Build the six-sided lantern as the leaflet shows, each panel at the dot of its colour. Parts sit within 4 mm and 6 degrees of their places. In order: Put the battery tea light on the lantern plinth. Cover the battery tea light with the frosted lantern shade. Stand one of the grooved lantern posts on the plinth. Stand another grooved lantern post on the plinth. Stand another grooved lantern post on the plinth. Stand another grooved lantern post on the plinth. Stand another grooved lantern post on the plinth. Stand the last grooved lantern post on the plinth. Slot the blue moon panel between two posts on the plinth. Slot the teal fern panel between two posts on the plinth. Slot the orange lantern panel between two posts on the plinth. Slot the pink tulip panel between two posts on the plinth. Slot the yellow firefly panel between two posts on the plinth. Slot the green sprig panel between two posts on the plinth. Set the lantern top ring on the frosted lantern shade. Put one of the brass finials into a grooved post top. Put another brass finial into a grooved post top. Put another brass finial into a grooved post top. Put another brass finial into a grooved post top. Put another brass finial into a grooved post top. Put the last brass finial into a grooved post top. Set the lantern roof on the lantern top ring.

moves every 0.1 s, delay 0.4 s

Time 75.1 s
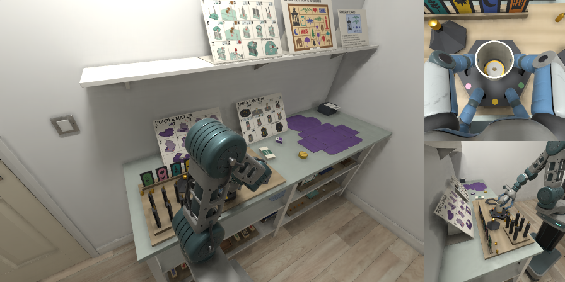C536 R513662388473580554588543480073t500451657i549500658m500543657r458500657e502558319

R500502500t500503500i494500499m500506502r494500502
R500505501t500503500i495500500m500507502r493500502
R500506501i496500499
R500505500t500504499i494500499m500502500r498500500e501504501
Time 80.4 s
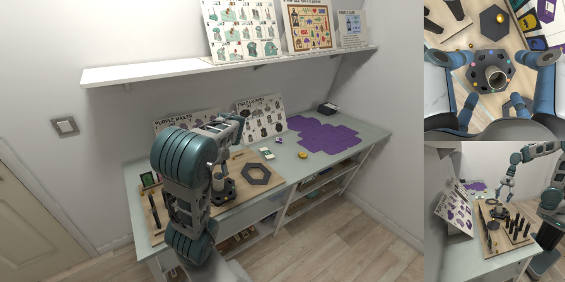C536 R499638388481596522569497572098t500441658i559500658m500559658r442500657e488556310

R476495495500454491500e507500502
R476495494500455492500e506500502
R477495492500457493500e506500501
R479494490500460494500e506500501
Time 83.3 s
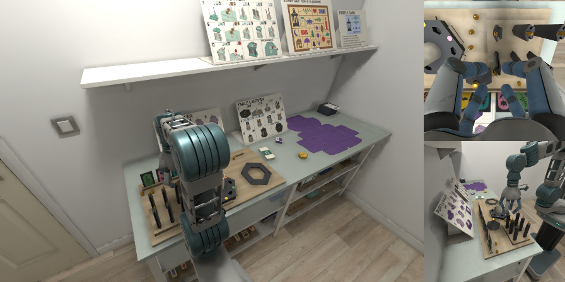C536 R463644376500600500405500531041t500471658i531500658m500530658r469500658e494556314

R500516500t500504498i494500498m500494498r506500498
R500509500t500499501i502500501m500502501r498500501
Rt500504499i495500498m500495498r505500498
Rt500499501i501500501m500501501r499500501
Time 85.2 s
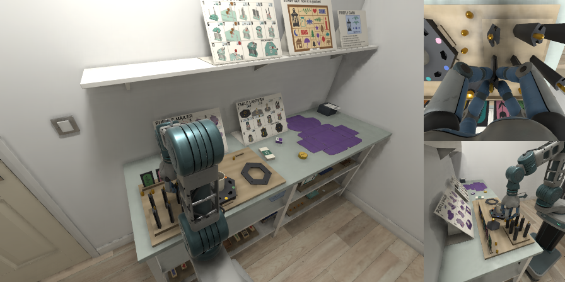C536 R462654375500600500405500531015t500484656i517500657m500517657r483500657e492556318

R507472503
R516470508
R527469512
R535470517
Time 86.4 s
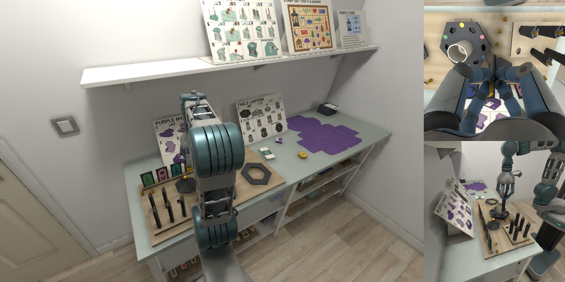C536 R486627387500600500405500531014t500484656i517500657m500517657r483500657e502556316

R543511518
R537521514
R530530510
R520538505
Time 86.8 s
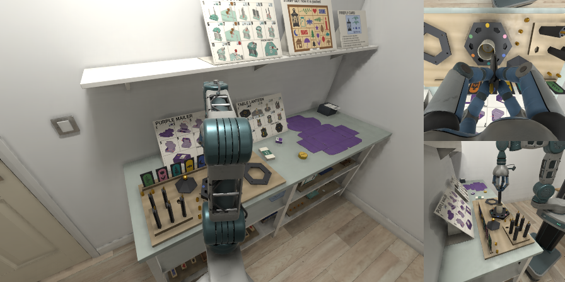C536 R508622397500600500405500531014t500484656i517500657m500517657r483500657e510556326

R512540503
R505533501
R501523500
R500511500t500514493m500474484r525501485
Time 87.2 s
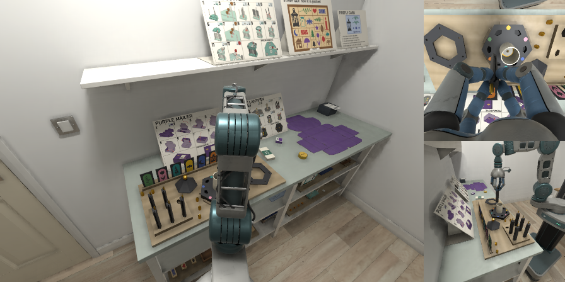C536 R521630402500600500405500531014t500484656i517500657m500517657r483500657e515557331

R499503500500499500500
hold
R500500500500500500500
hold
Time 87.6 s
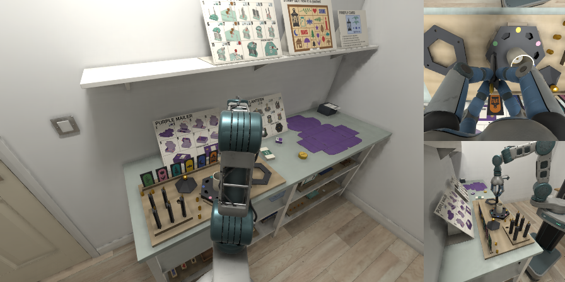C536 R525644403500600500405500531014t500484656i517500657m500517657r483500657e516558334

R500502499500499500500
R499504499500497500500i475501485r525501485
R499505500500496500500
R500505500500496500500
R500505500i475501484r525501484
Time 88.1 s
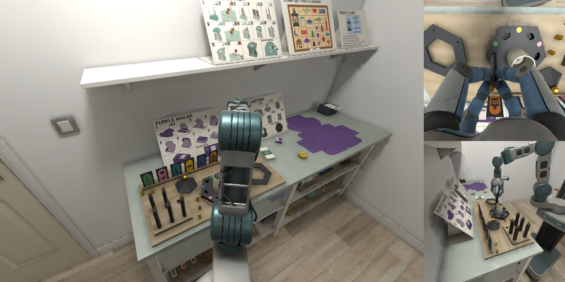C536 R525645403500600500405500530014t500484656i517500657m500517657r483500657e516558334

R500505499
R500505500
R500505500
R500505500
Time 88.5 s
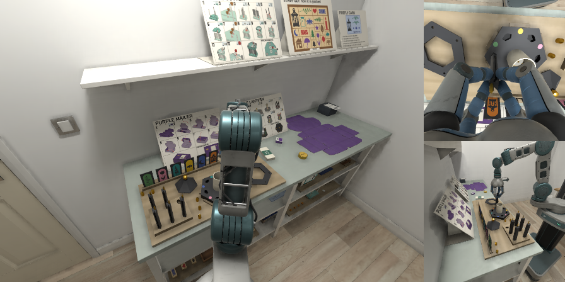C536 R525647403500600500403500526014t500484656i517500657m500517657r483500657e517558335

R500504500
R500504500
R500505500
R500505500
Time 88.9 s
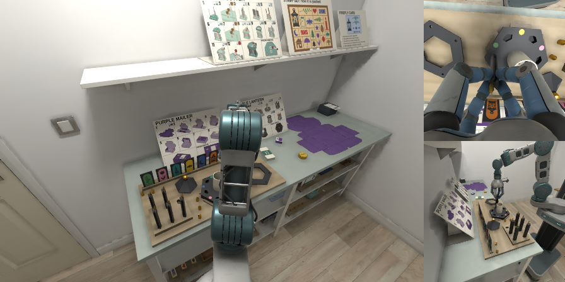C536 R525649402500600500403500525014t500484656i517500657m500517657r483500657e517559336

R500505500
R500505499i475501484r525501484
R500505500i475501484r525501484
Ri475501484r525501484
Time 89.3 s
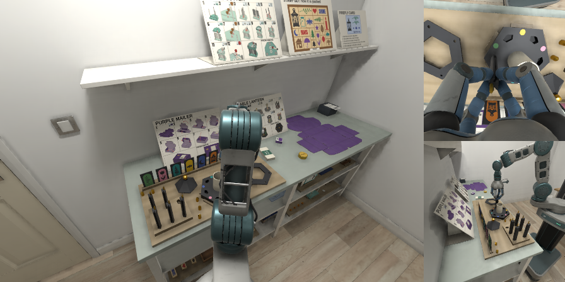C536 R525651403500600500403500525014t500484656i517500657m500517657r483500657e517559336

Ri475501484r525501484
Ri475501484r525501484
Ri475501484r525501484
Rt500510495i481501489m500480488r519501489
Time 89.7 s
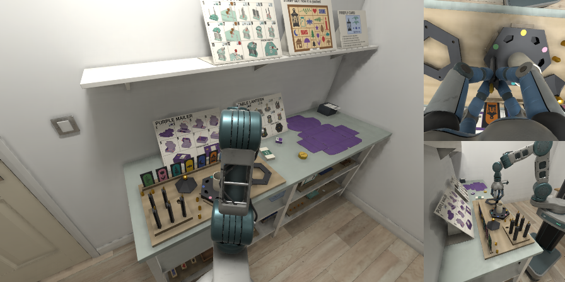C536 R525653403500600500403500525014t500484656i517500657m500517657r483500657e517559337

R499502500t500504499i493500497m500493497r507500497
Rt500499500i501500500m500501500r499500500
Rt500497500i503500500m500503500r497500500
R500500500t500495500i505500500m500505500r495500500
R500492500t500493500i506500500m500506500r494500500
R500482499
R498473498
R495467495
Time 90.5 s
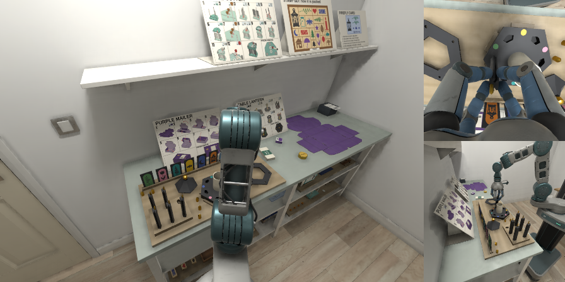C536 R525653403500600500403500525019t500482657i519500657m500520657r480500657e517559337

R489468489
R482473482t500500501
R473480474500501500500
R467486469
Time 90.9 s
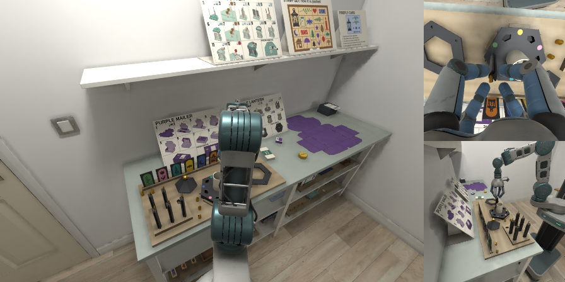C536 R524645402500600500403500525030t500476657i524500657m500525657r475500657e516558334

R463494466499501500500
R461500466499502500500
R461505467
R461508468
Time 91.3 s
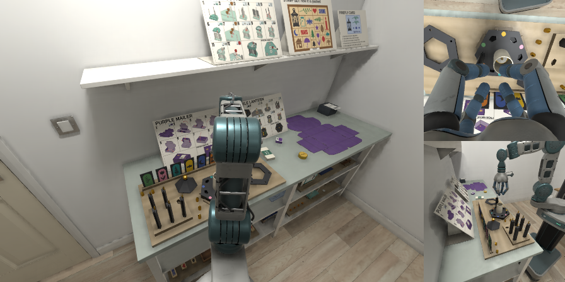C536 R513634392500600501403500526031t500475658i525500657m500525657r475500657e511556320

R460510469499501500500
R460511470
R460512470499501501500
R462513471499501501500
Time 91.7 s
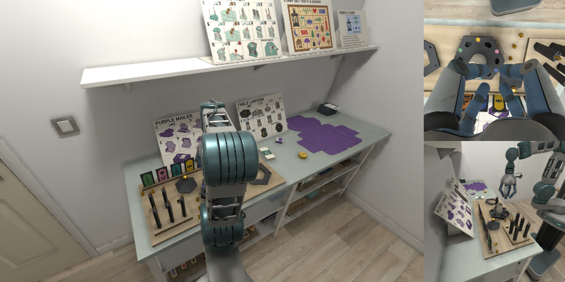C536 R497635378500600501404500528031t500475658i525500657m500525657r475500657e506556307

R466516473
R472519478500501500500
R483523486
R492525493
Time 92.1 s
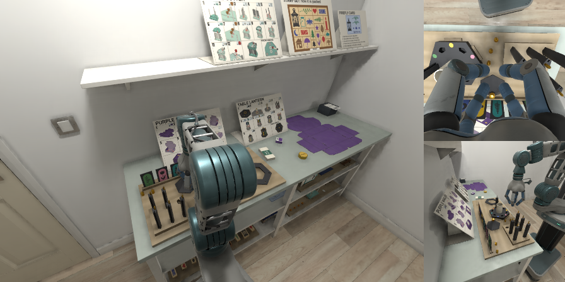C536 R479640365500600500404500530031t500475658i525500657m500525657r475500657e503558299

R497523498
R499517500
R500509500
hold
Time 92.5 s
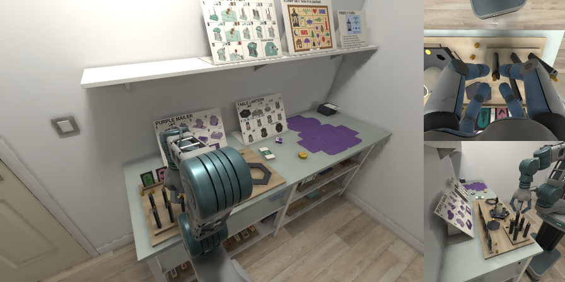C536 R471648359501600500405501531031t500475658i525500657m500525657r475500657e501558298

hold
R500500500
Rt500505500i496500500m500495500r504500500
hold
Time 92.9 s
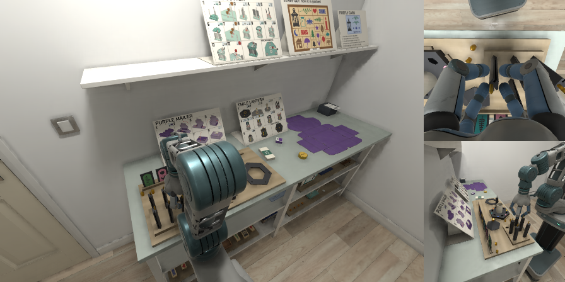C536 R471655358500600500405500530031t500475658i525500657m500525657r475500657e500557301

Rt500506499i496500500r504500500
Rt500506500i496500500m500495500r504500500
Rt500505500i496500500m500495500r504500500
Rt500505500i496500500r504500500
Rt500499499i496500500m500500499r499500500
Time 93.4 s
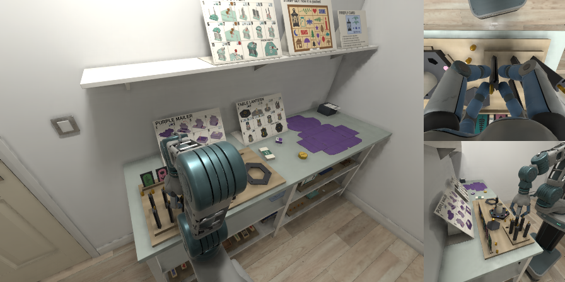C536 R471655358500600500405500530022t500480658i521500657m500521657r478500657e500557300

Rt500501499i499500500m500498499r501500500
Rt500508496i491500495m500487494r511500495
Rt500515493i482500490m500478489r521500489
R500499500
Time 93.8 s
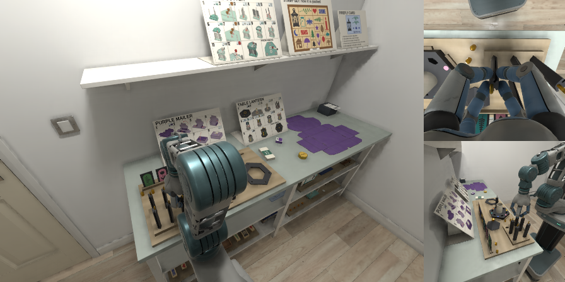C536 R471654358500600500405500530017t500484658i518500657m500520658r480500658e500557300

R500491500t500514493i482500490m500479489r520500489
R501482500t500515492i480500488m500476486r523500487
R503476501500502500500t500516491i478500486m500474484r525500485
R507474504500504500500t500517491i477500486m500473484r526500484
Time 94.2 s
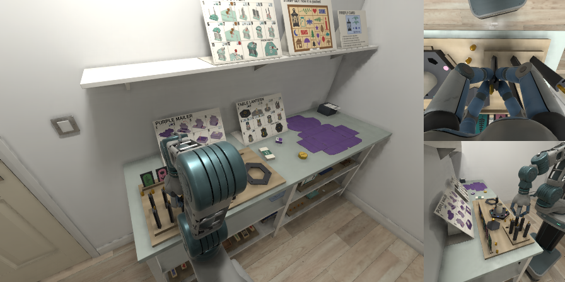C536 R471655358500600500405500530014t500485657i516500656m500518657r482500657e500557300

R518476511500511500500r527500484
R529479517499519500500t500516491
R538483521499526500500
R543487524500530500500
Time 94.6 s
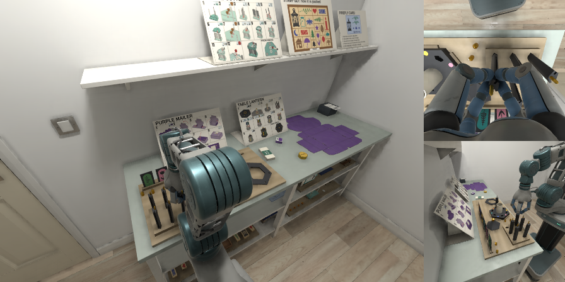C536 R472647359500600500405500532012t500486656i515500656m500517657r482500657e501558298

R546490525500531500500
R547492525500531500500
R547494524500531499500
R547496524500530499500
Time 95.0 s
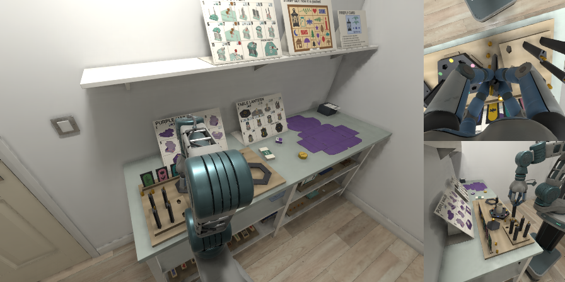C536 R487638367500600500423500563012t500487656i515500656m500517657r482500657e502558298

R547500524500527499500
R545506523501522499500m499473484
R535513518501513500500m499473484
R524518511m498473484
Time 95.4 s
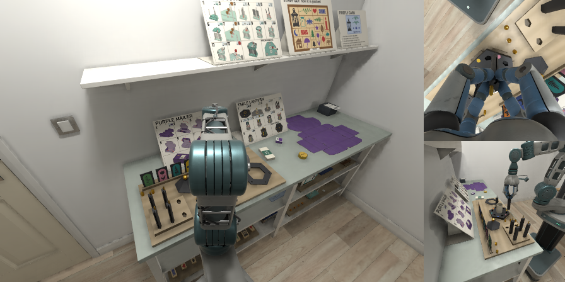C536 R505635376500600500454500589012t500487656i515500656m500517657r482500657e503557304

R512520506m498473484
R504518502i478501487m498473484r527501483
R500511500i478501487m498473484r527501483
Rt499515492i478501487m498473484r527501483
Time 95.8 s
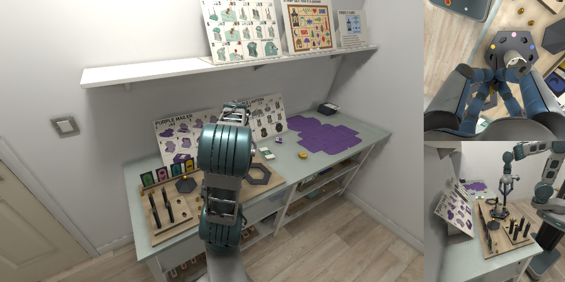C536 R522639385499600500479500598012t500487656i515500656m500517657r482500657e507556315

Ri478501487m498473484r527501483
Ri478501487m498473484r527501483
Rt499515492i478501487m498474484r527501483
R499502499501496499500t499515492i478501487m498474484r527501483
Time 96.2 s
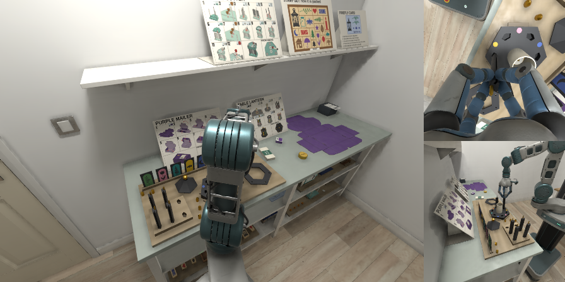C536 R524645386499600500479500598012t500487656i515500656m500517657r482500657e509556319

R499504499501492498500t499515492i478501487m498474484r527501483
R498504498501491497500t499515492i479501487m497473484r527501483
R498504499501491497500t499515492i479501487m497473484r528501483
R498505499501493498500t499515492i479501487m497474484r528501483
